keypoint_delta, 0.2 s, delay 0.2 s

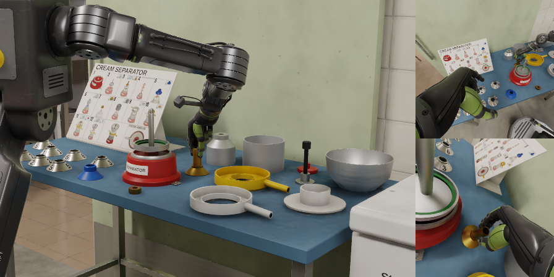R -26 459 1841, 0 100 0, -36 0 93, 17, tips 14 29 124, 24 60 126, 6 60 125, -10 40 60, -21 40 54. L -526 170 1830, 37 89 -28, -61 0 -79, 56, tips 15 1 124, 15 -96 126, 6 -44 74, -10 -41 66, -21 -39 59. Base. Camera 524, 0 22 98, 100 -1 0

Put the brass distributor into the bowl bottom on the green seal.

R500450500495500514505500487t503512497i498492498m500497499r500501497l500501498 L500500500497500497503500504t500500500i500500500m500500500r500500500l500500500 B500500500
